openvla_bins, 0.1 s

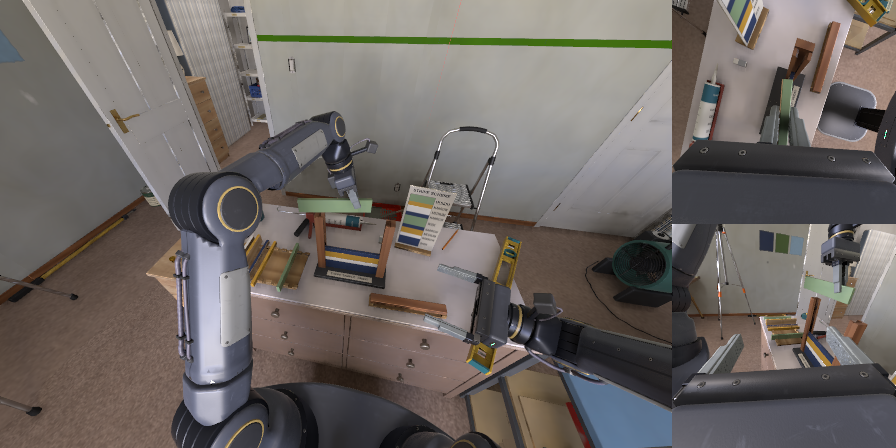R 214 145 472, -87 -28 40, 46 -73 51, 110. L 60 -63 654, 37 68 63, 0 68 -73, 11. Base. Camera 739, 0 -73 -68

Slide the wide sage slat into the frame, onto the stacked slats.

128 128 128 128 128 128 255 141 131 127 128 136 135 0 128 128 128
